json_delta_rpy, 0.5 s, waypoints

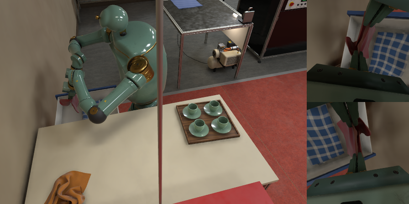R 466 -106 879, 43 3 -90, 89 -16 42, 3. L 491 -17 876, 34 -34 -88, -90 15 -41, 3. Base. Camera 399 1112 1774, -27 -67 -69, -92 40 -2

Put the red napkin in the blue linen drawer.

{"right": {"position": {"x": -5.4, "y": -1.6, "z": -55.9}, "rotation": {"roll": -1.2, "pitch": -4.9, "yaw": -0.1}, "grip": 0.00}, "left": {"position": {"x": -3.5, "y": 2.6, "z": -56.6}, "rotation": {"roll": -0.3, "pitch": -5.1, "yaw": 0.2}, "grip": 0.00}, "base": {"forward": 0.0, "left": -0.1, "turn_left": 0.0}}
